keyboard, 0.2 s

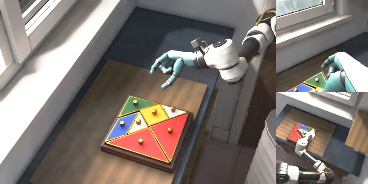R 67 893 915, -66 66 -35, -46 2 89, 40, tips 15 9 125, 15 84 125, 6 44 74, -10 40 66, -22 39 60. Base. Camera 1084, 0 72 69, 100 0 0

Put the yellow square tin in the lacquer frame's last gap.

esc
